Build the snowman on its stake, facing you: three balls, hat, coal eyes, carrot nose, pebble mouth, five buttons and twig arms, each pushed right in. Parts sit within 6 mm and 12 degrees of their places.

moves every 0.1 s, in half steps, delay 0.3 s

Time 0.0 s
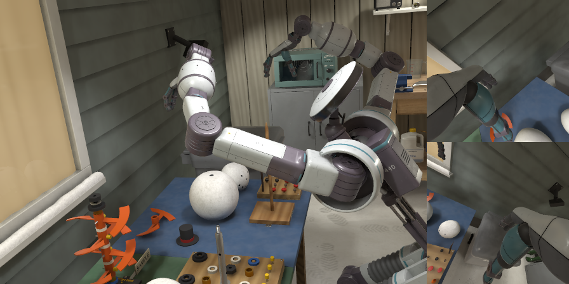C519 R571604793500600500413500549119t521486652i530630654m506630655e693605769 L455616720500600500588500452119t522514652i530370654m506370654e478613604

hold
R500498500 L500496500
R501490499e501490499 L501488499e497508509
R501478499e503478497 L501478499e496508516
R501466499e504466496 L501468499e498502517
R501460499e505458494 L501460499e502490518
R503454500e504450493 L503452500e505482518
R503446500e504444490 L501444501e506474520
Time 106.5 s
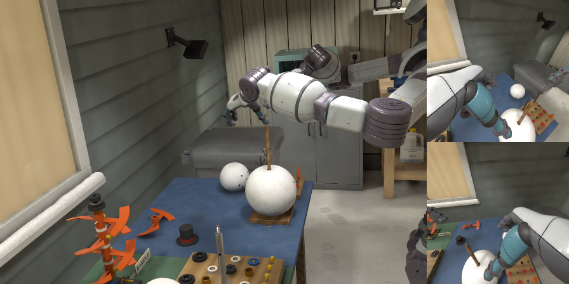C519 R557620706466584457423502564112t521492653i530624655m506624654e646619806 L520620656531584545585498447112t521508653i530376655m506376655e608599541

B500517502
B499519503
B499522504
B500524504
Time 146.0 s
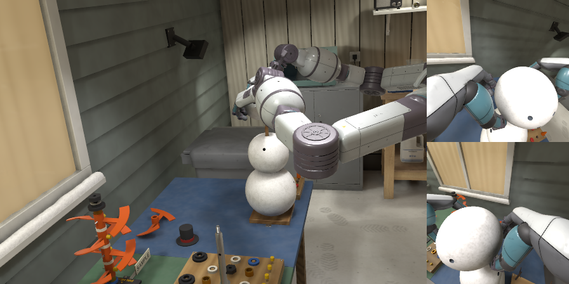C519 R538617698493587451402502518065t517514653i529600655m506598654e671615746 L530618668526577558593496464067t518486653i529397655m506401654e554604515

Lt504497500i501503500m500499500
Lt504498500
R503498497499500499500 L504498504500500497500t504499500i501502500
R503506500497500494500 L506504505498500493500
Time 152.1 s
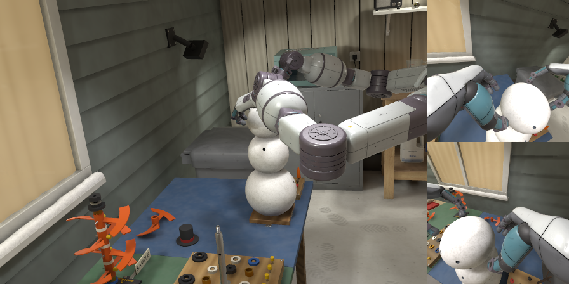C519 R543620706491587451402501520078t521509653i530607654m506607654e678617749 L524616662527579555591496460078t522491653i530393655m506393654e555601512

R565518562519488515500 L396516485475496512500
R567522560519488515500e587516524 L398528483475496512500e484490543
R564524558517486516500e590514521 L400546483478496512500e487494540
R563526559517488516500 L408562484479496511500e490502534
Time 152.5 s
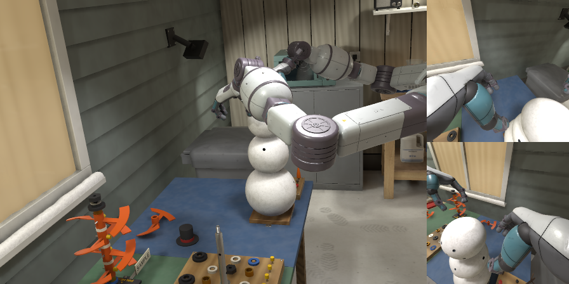C519 R553616717486591460401491514078t521509653i530607654m506607654e692618755 L504613658522588542592495462082t521493653i530391655m506391654e551598520

R563528559517488516500 L420582488482496510500
R564526560517488514500 L429590491483496509500
R564524560517488514500 L439596492486498509500
R564524560519488515500 L446600493487498507500
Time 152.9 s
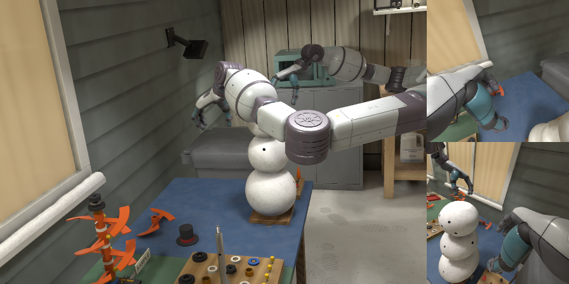C519 R565621729478593471402478504078t521509653i530607654m506607654e710622758 L484623654515595528593496464082t522493653i530391655m506391654e549599528

R565526559517488516500 L449606493487498507500e496526524
R565524559517488516500 L450604494487498507500e497524527
R564526560517488516500 L450604494487496507500e497528530
R564526560519486515500 L452604496489496506500e498532534
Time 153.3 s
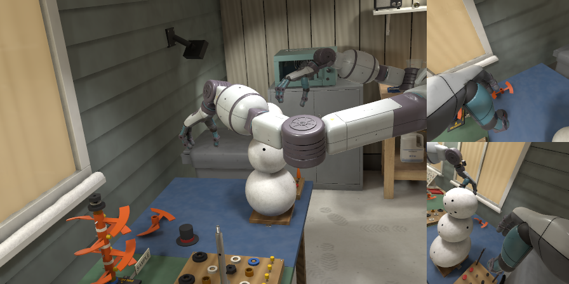C519 R578626742470594481406468492078t521509653i530607654m506607654e727625759 L472642652510598519594497466082t522493653i530391655m506391654e548604533

R564530560517488514500 L450608494489498506500e498534537
R564524560517488516500 L447604494490498507500e500532541
R564528560517488516500 L450606494487498507500
R564528560519488515500 L452606496487498507500
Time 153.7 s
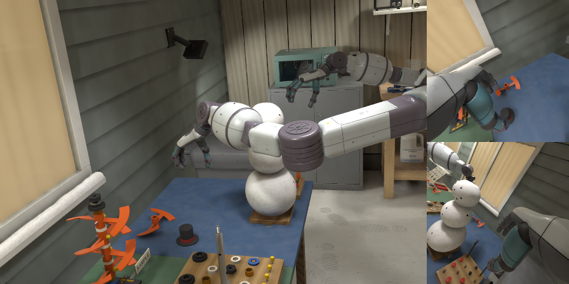C519 R591632754461591490411459479078t521509653i530607654m506607654e744626758 L462663650507599511595497468082t522493653i530391655m506391654e548610540

R564528560517488514500 L457606496490498507500
R561528558517488514500 L465610497492498506500
R551522548514490511500e545502487 L477596498e505534538
R539518537512492508500e534500491 L490578499497500503500
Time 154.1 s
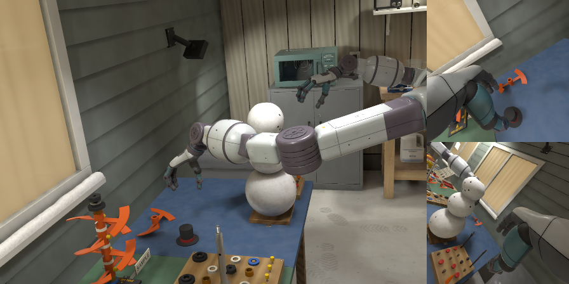C519 R604637767451587498418453466078t521509653i530607654m506607654e759627754 L451683649503600503595498469082t522493653i530391655m506391654e548617551

R522508521506496505500 L499546499
R509504508
L500502500
hold
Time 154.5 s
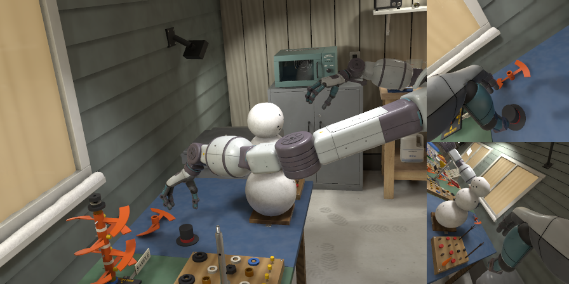C519 R613640776444583503425450457078t521509653i530607654m506607654e766628752 L447700648501600500595499469082t522493653i530391655m506391654e549623557

R499502499
hold
hold
hold
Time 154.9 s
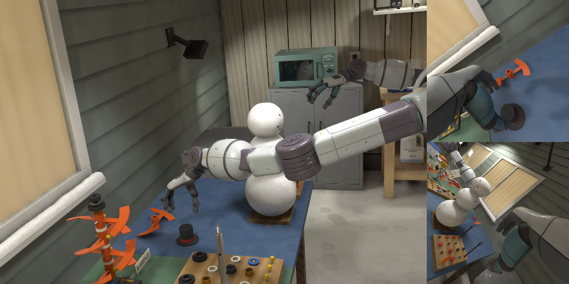C519 R613641776444583503425450457078t521509653i530607654m506607654e766628752 L447701648500600500595500469082t522493653i530391655m506391654e549623557

R500502500
hold
hold
hold
L503536494
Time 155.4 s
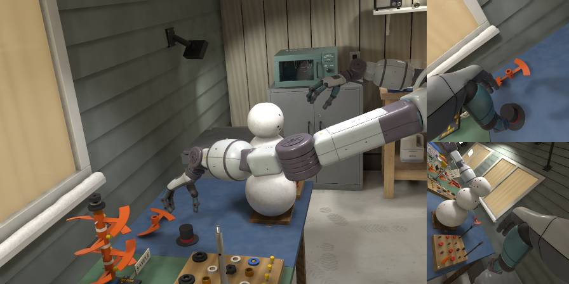C519 R613641776444583503425450457078t521509653i530607654m506607654e766628752 L447701648500600500595500469082t522493653i530391655m506391654e549623557

L505572491
L507602493
L503598497501500501500
L500586500e514534529
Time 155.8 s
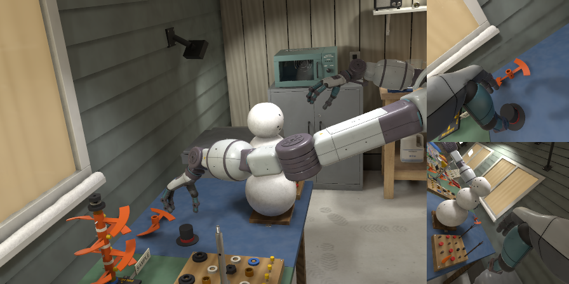C519 R613641776444583503425450457078t521509653i530607654m506607654e766628752 L448705647500600500595500469082t522493653i530391655m506391654e550626558

R500500500 L501568499
L501534501
hold
L500500500
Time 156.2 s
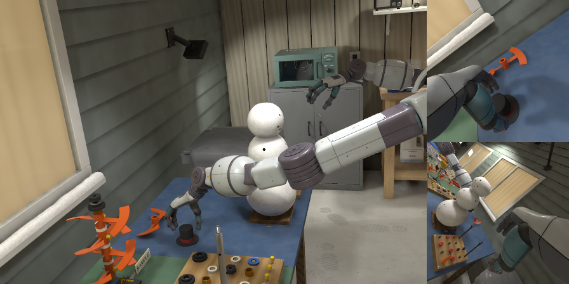C519 R613641776444583503425450457078t521509653i530607654m506607654e766628752 L448724647500600501595500469082t522493653i530391655m506391654e552634563

Lt500497500i500502500m500502500
Lt500493500i500505500m500505500
hold
Lt500494500i500505500m500505500
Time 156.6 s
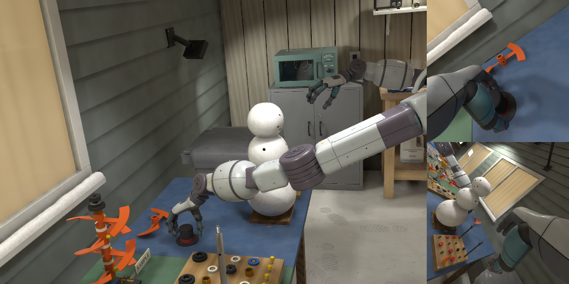C519 R613641776444583503425450457078t521509653i530607654m506607654e766628752 L448727646500600501595500469082t522493653i530391655m506391654e553635564

Lt500496500i500505500m500505500
Lt500496500i500505500m500505500
Lt500496500i500505500m500505500
Lt500496500i500505500m500505500
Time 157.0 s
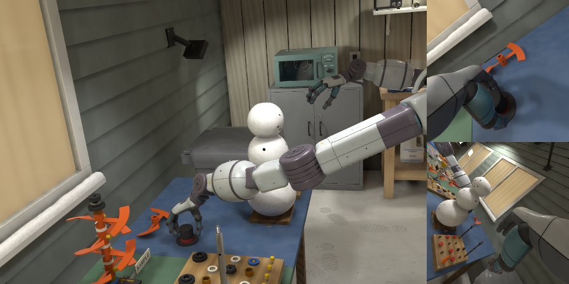C519 R613641776444583503425450457078t521509653i530607654m506607654e766628752 L448727647500600501595500469069t522486653i530396655m506396654e553635564

Lt500496500i500505500m500505500
Li500505500m500505500
Lt500497500i500505500m500505500
Lt500497500i500505500m500505500
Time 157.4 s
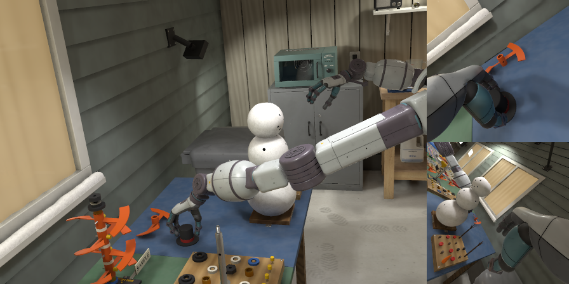C519 R613641776444583503425450457078t521509653i530607654m506607654e766628752 L448727647500600501595500469059t522481653i530402655m506402654e553635564

Lt500496500i500505500m500505500
Lt500501500i500505500m499500500
Lt500499500i500501500m500501500
Lt500494499i500503499m500502499
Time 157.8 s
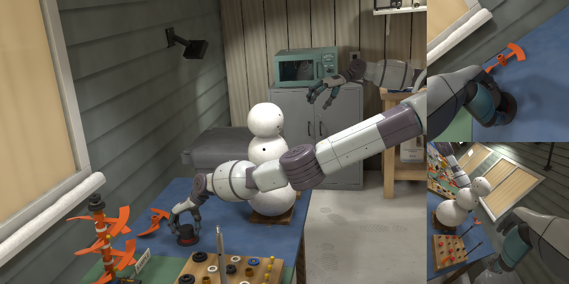C519 R613641776444583503425450457078t521509653i530607654m506607654e766628752 L448727647500600501595500469050t522478653i530408655m506408655e553635564

Lt500488499i500505499m500504499
Lt500487499i500506499
L500494500i500507499m500505499
L500466500i499508499
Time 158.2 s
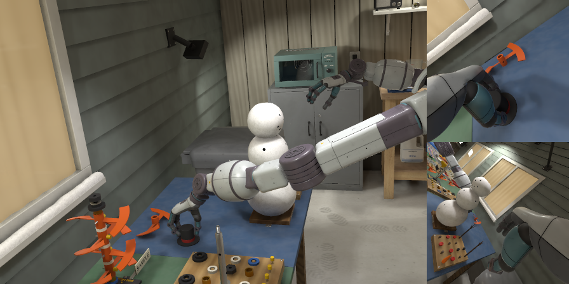C519 R613641776444583503425450457078t521509653i530607654m506607654e766628752 L448727647500600501595500469049t522478653i530410655m506409654e553635564

L500432500t501489498
L500400500t501488498
L501390499e483448462
L500384500e485444466
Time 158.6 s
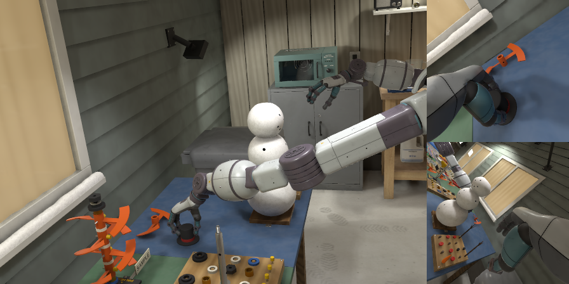C519 R613641776444583503425450457078t521509653i530607654m506607654e766628752 L448723647500600501595500469047t521477653i530410655m505409654e552632560

L500382500e486446471
L501384499e489450473
L501384499e488452478
L499382499e490452482
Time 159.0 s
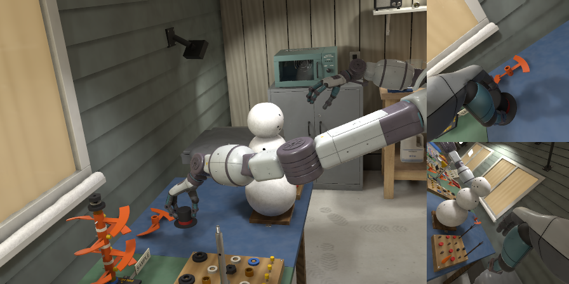C519 R613641776444583503425450457078t521509653i530607654m506607654e766628752 L448701647499600501595501469047t522477653i530410655m505409654e549622553

L500382500e491452486
L500382500e493452490
L500384500e494454495
L500402500e494460497
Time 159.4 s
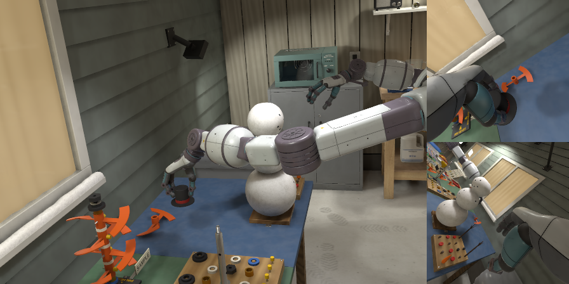C519 R613641776444583503425450457078t521509653i530607654m506607654e766628752 L448678646500600501595501469047t522477653i530410655m505409654e547612549

L500422500
L500456500
hold
hold
